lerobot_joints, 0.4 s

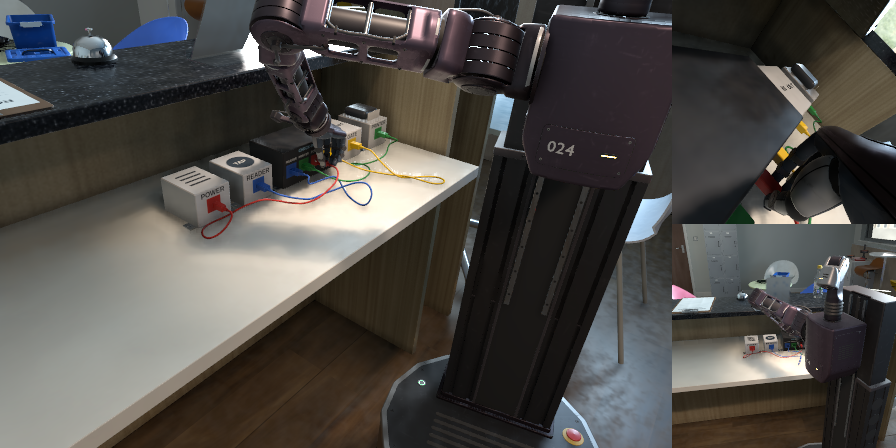R joints 117 65 109 108 19 12 -97, -124 -507 798, -10 3 -99, -99 11 10, 6, tips 13 26 106, 18 47 106, 2 42 107, -11 38 102, -23 40 92. Torso joints 600. Base. Camera 859 -68 1257, -80 -33 -51, -40 91 4
{"j1.pos": 117.0, "j2.pos": 64.9, "j3.pos": 109.0, "j4.pos": 107.6, "j5.pos": 19.1, "j6.pos": 11.5, "j7.pos": -97.1, "grip.pos": 8, "thumb_x.pos": 12.8, "thumb_y.pos": 26.0, "thumb_z.pos": 105.6, "index_x.pos": 17.7, "index_y.pos": 47.3, "index_z.pos": 106.4, "middle_x.pos": 1.7, "middle_y.pos": 42.3, "middle_z.pos": 107.4, "ring_x.pos": -10.6, "ring_y.pos": 38.2, "ring_z.pos": 102.5, "little_x.pos": -22.9, "little_y.pos": 40.2, "little_z.pos": 91.9, "t1.pos": 600.1, "forward.pos": 0.0, "left.pos": 0.0, "turn_left.pos": 0.0}

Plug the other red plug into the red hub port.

{"j1.pos": 116.5, "j2.pos": 65.1, "j3.pos": 109.3, "j4.pos": 106.6, "j5.pos": 19.0, "j6.pos": 12.0, "j7.pos": -96.9, "grip.pos": 0, "thumb_x.pos": 14.8, "thumb_y.pos": 47.0, "thumb_z.pos": 98.6, "index_x.pos": 16.7, "index_y.pos": 35.3, "index_z.pos": 102.4, "middle_x.pos": 4.2, "middle_y.pos": 33.3, "middle_z.pos": 103.4, "ring_x.pos": -10.1, "ring_y.pos": 38.7, "ring_z.pos": 101.8, "little_x.pos": -22.8, "little_y.pos": 40.1, "little_z.pos": 91.9, "t1.pos": 600.1, "forward.pos": 0.1, "left.pos": -0.1, "turn_left.pos": 0.0}
